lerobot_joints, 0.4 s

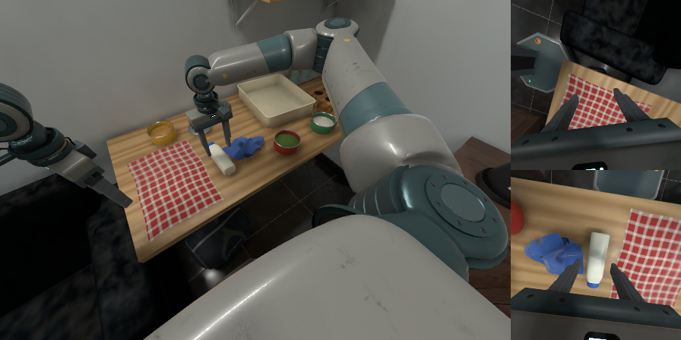R joints 97 39 -100 111 -86 83 -109, 561 -174 85, -1 0 -100, -2 100 0, 72. L joints 88 38 -78 121 94 -100 23, 507 155 139, 0 0 -100, 86 51 0, 86. Torso joints 630. Base. Head -34 54. Camera 117 -40 546, 49 -33 -81, -56 -83 0
{"right_j1.pos": 97.4, "right_j2.pos": 38.6, "right_j3.pos": -100.1, "right_j4.pos": 111.1, "right_j5.pos": -86.3, "right_j6.pos": 83.0, "right_j7.pos": -109.1, "right_grip.pos": 56, "left_j1.pos": 87.7, "left_j2.pos": 38.2, "left_j3.pos": -77.7, "left_j4.pos": 120.7, "left_j5.pos": 93.5, "left_j6.pos": -100.0, "left_j7.pos": 23.2, "left_grip.pos": 67, "t1.pos": 630.5, "forward.pos": 0.0, "left.pos": 0.0, "turn_left.pos": 0.0, "pan.pos": -33.9, "tilt.pos": 53.5}

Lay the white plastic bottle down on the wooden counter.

{"right_j1.pos": 97.2, "right_j2.pos": 38.1, "right_j3.pos": -100.1, "right_j4.pos": 111.0, "right_j5.pos": -86.9, "right_j6.pos": 82.7, "right_j7.pos": -108.7, "right_grip.pos": 56, "left_j1.pos": 87.6, "left_j2.pos": 39.2, "left_j3.pos": -77.5, "left_j4.pos": 121.4, "left_j5.pos": 94.1, "left_j6.pos": -100.3, "left_j7.pos": 21.0, "left_grip.pos": 67, "t1.pos": 630.5, "forward.pos": 0.0, "left.pos": 0.0, "turn_left.pos": 0.0, "pan.pos": -33.9, "tilt.pos": 53.5}
